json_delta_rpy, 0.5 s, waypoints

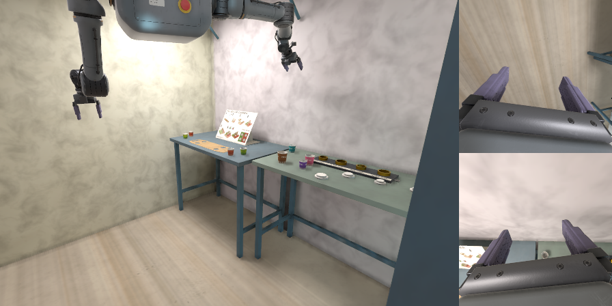R 350 -953 1407, 27 -73 -63, -92 -39 5, 94. L 500 333 1138, 7 -6 -100, -19 -98 4, 94. Base. Camera -987 220 1299, 86 -43 -28, -45 -89 -1

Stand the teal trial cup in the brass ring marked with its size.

{"right": {"position": {"x": -25.7, "y": -8.2, "z": -9.8}, "rotation": {"roll": 2.6, "pitch": -1.5, "yaw": -1.3}}, "left": {"position": {"x": 0.1, "y": -0.3, "z": -0.3}}, "base": {"forward": 0.1, "left": 0.0, "turn_left": 0.0}}
